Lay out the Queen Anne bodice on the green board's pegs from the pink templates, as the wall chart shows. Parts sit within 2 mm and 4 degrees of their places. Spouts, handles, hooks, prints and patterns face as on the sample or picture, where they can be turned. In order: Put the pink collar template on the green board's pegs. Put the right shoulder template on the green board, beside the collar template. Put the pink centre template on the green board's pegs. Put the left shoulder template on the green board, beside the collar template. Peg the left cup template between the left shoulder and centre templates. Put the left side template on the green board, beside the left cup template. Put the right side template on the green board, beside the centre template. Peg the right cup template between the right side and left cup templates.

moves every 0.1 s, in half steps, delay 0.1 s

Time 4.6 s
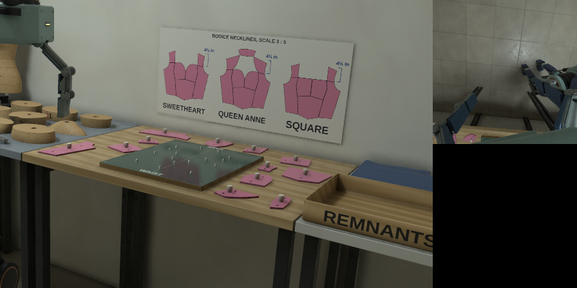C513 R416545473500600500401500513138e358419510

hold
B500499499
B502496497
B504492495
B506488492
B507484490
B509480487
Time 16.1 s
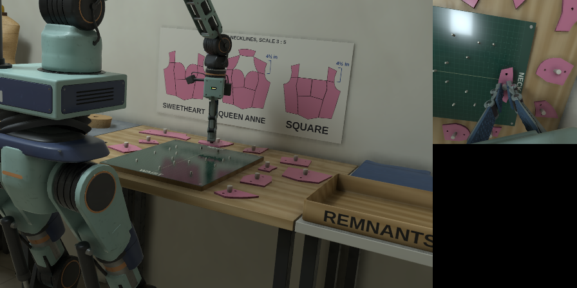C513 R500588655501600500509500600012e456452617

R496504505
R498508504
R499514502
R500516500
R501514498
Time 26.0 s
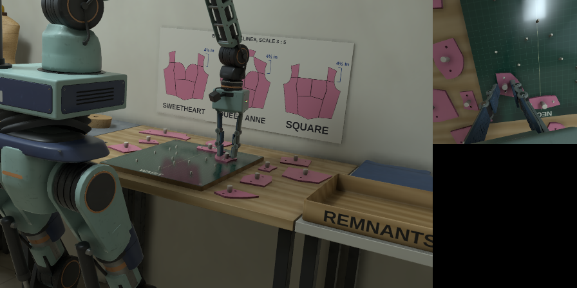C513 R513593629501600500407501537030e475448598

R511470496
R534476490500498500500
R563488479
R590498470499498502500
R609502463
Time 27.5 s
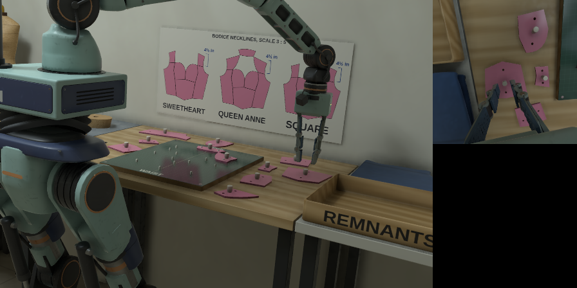C513 R569590611499600500405499533030e499475581

hold
hold
hold
hold
R500508500
R498518499
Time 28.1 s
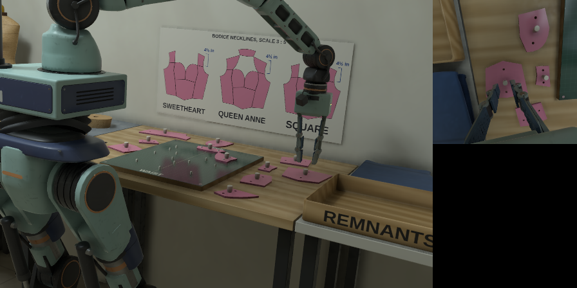C513 R569590611500600500405500533030e499475581

R498526499
R500528500
R499526502
R499518502
R500508500
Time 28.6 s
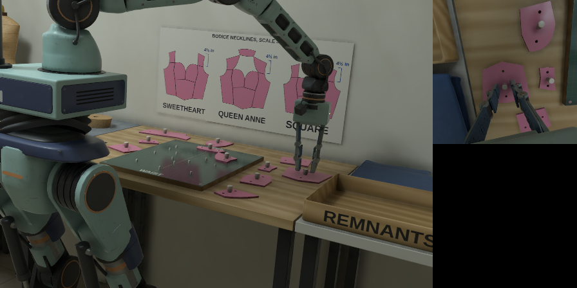C513 R568596611500600500405500533030e500480581

hold
hold
R500500500500500500470
R500502500
hold
hold
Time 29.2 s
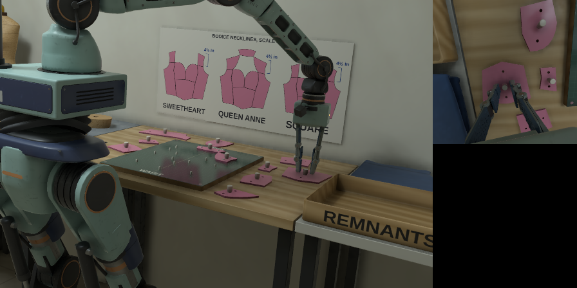C513 R568597611500600500405500533017e500481581

hold
hold
hold
hold
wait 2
R500488500
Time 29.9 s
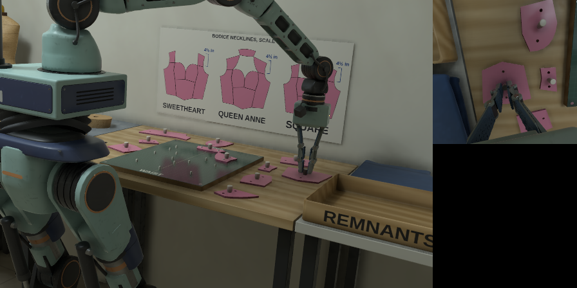C513 R568597611500600500405500533012e500481581

R500476500
R496454500
R489442499
R464452496
R434476495
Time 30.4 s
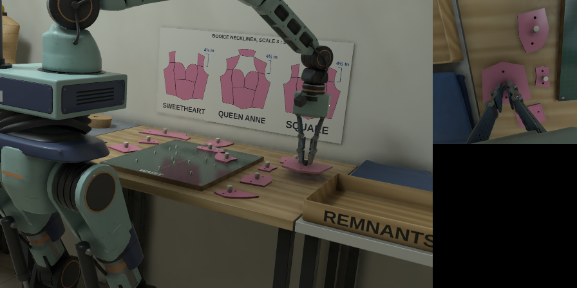C513 R567587611501600500405501533012e497469580

R404492492
R383496490
R372498490
R370500489498502504500
R371500487
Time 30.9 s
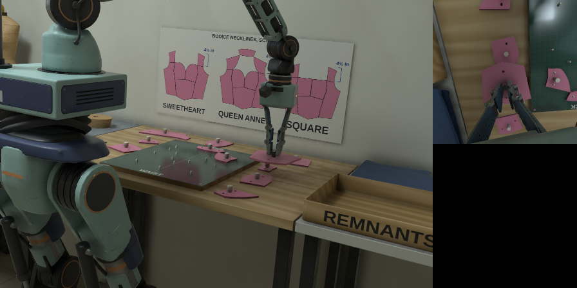C513 R538585608502600500406501533012e484447581

R371500487
R370500489
R370500489
R372500490501502503500
R372500490
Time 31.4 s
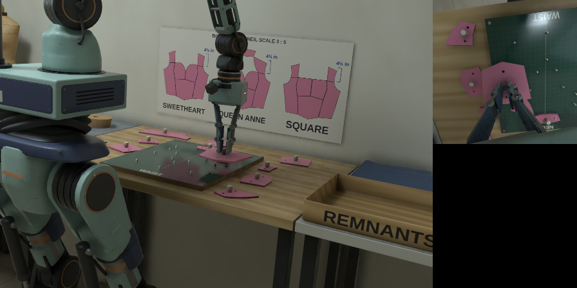C513 R502585605501600500406501534012e470434584

R375502489
R384504488
R409508490
R438510495
R470510499499502502500
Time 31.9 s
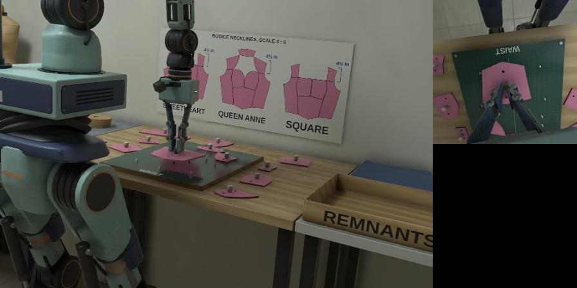C513 R473587602501600500406501535012e460430591

R489506499
hold
R500500500
hold
hold
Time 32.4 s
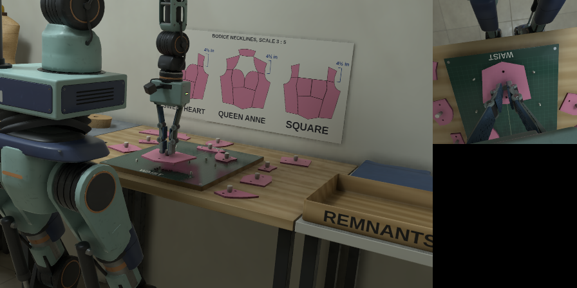C513 R470588602500600500406500535012e460431592

hold
R503506499500498500500
R504512500
R502516501
R502516501
R502514501
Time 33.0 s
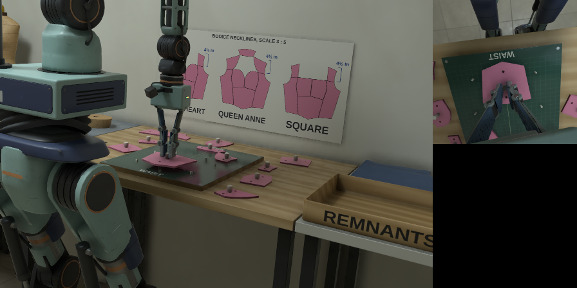C513 R471591602500600500406500535012e462434594

R500512500
R500510500
R500510500
R500508500
R500504500
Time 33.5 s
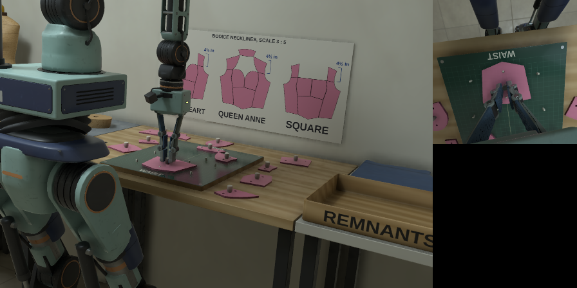C513 R471594602500600500406500535012e464436596

hold
hold
R500502500500500500517
hold
hold
hold
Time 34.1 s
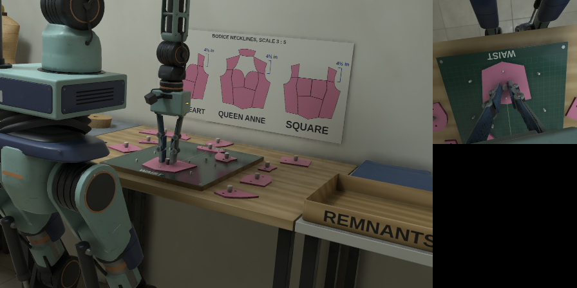C513 R471595602500600500406500535030e464437596

R500492500
R500482500
R502474496
R509468491
R525474476
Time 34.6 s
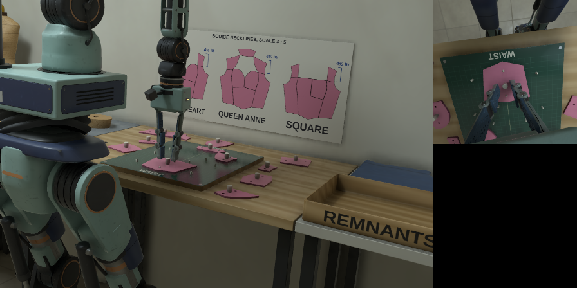C513 R471590602500600500406500534030e461432592

R546488455500498500500
R567498435
R582500422
R587500415
R589500412500498500500
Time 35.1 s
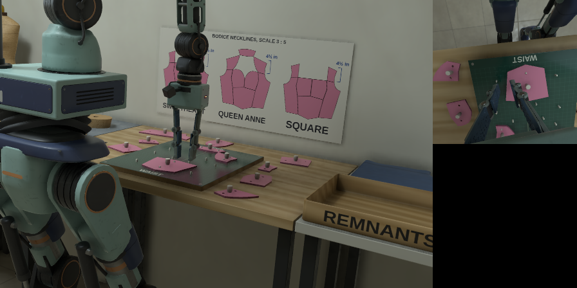C513 R485587588500600500406500534030e470431578

R588502414
R588504414
R574506429
R555508446
R533508469
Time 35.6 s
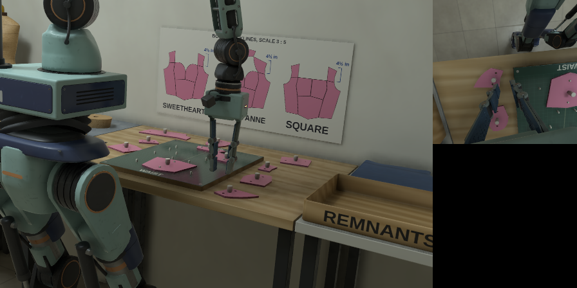C513 R510588564499600501406499533030e482436553

R513508486
R504504497
hold
R500500500
hold
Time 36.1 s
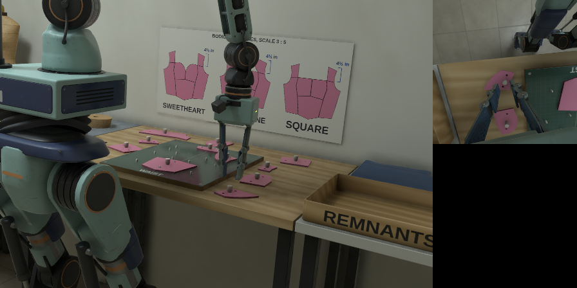C513 R513590561500600500406500533030e483437552

hold
hold
R500508500
R500518500
R498528499
R498530499
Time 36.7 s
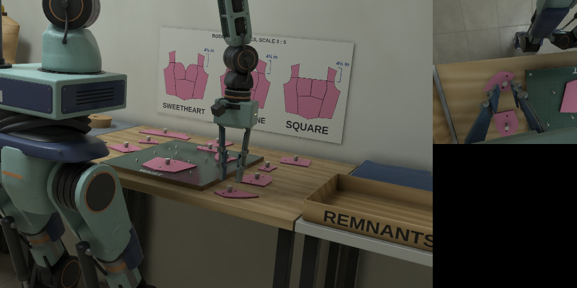C513 R513592561500600500406500533030e485438552

R500524500
R500518500
R500510500
hold
hold
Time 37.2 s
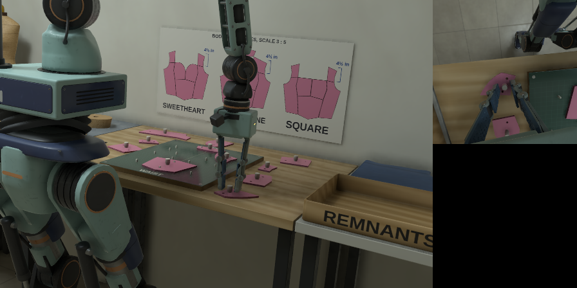C513 R513598561500600500406500533030e488443553

R500500500500498500470
hold
hold
hold
hold
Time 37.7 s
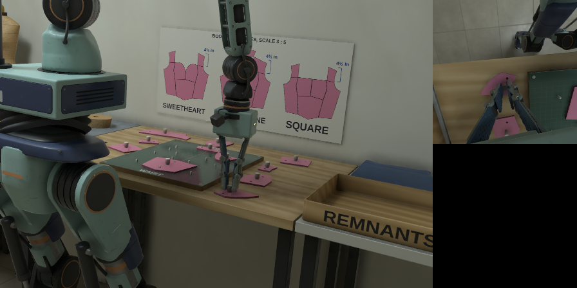C513 R513598561500600500405500532012e488443553

hold
hold
hold
R500490500
R500476500
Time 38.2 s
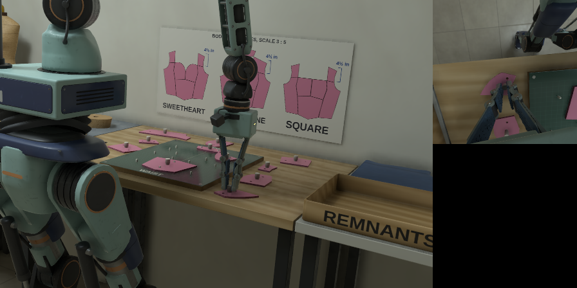C513 R513597561500600500405500532012e488443553

R497456501
R493444510
R485454535500496500500
R471476560499492502500
R460492587499488502500
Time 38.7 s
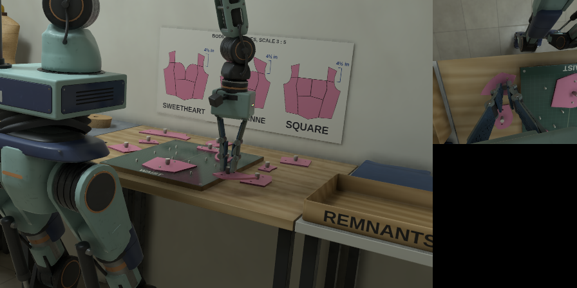C513 R510586568500600500404500529012e480434556

R450498609500484500500
R446500616500484500500
R446500616500484500500
R448500617502484501500
R447500619502484501500
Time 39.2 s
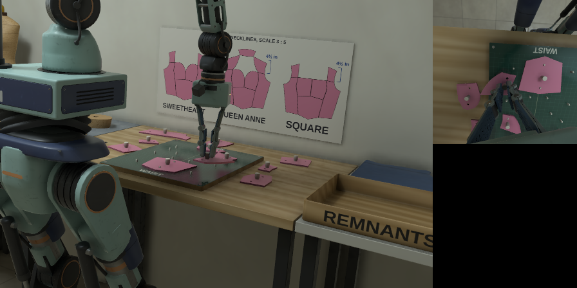C513 R497586596500600499401500516012e473433575

R446502616502484501500
R446502618500484500500
R448500617500484500500
R447500619503484499500
R449502615502484501500
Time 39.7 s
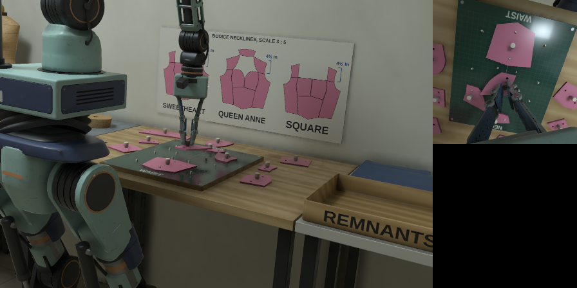C513 R482586629500600499400500501012e463435596

R453504608502486501500
R461508586502488501500
R472510558503492499500
R486508529
R497504510
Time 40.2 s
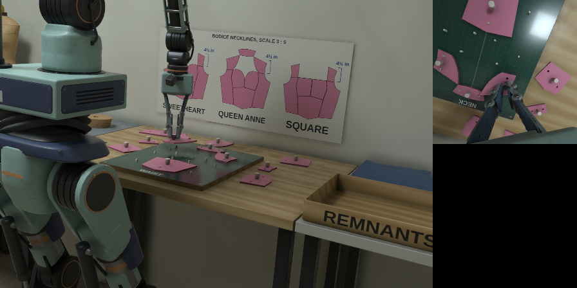C513 R470588652500600500401500490012e455442610

hold
hold
hold
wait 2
R501506498498498499500
R501512498498496499500
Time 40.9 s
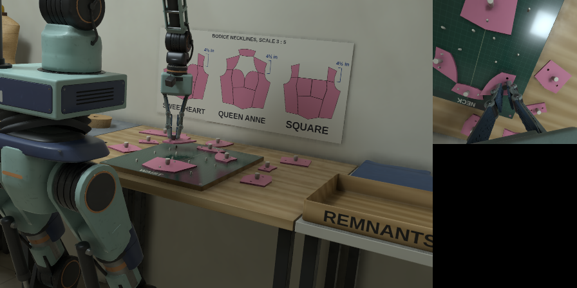C513 R471588652500600500400500490012e455442610

R500516500
R500514500
R500514500
R500514500
R500512500
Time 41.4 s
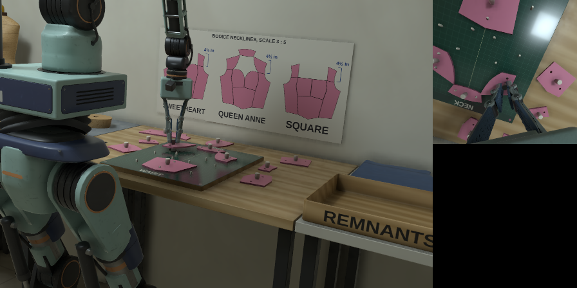C513 R471592652500600499401500488012e456445612

R500508500
R500506500
R500506500
hold
hold
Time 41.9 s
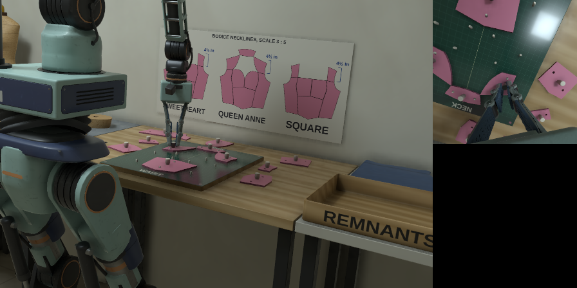C513 R471594652500600500401500488012e456446613

R500502500500500500518
hold
hold
hold
hold
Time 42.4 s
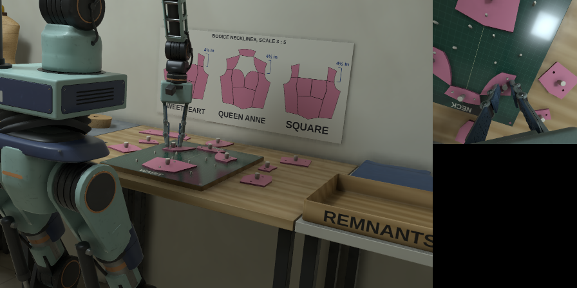C513 R471594652500600500401500488030e456446613

hold
R500494500
R500482500
R504472502500498500500
R507468508500494500500
R521474526500486500500
